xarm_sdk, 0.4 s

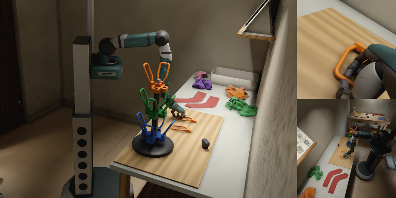R 556 -64 857, 12 23 -97, 87 -49 -1, 0, tips 18 34 106, 19 54 108, 6 44 67. Base. Camera 64 -1761 1727, 14 91 -39, 99 -13 7
arm.set_servo_cartesian([556.3, -63.7, 856.8, -179.2, -14.8, 60.3])
arm.set_gripper_position(0)
arm.move_thumb(17.9, 34.4, 106.3)
arm.move_index(18.8, 54.4, 108.0)
arm.move_middle(6.2, 43.8, 67.5)
base.move(0.0, 0.0, 0.0)

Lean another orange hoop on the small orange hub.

arm.set_servo_cartesian([565.8, -70.0, 913.3, -162.5, -7.6, 58.7])
arm.move_thumb(17.9, 35.5, 105.3)
arm.move_index(18.8, 52.4, 107.0)
arm.move_middle(6.1, 43.7, 67.2)
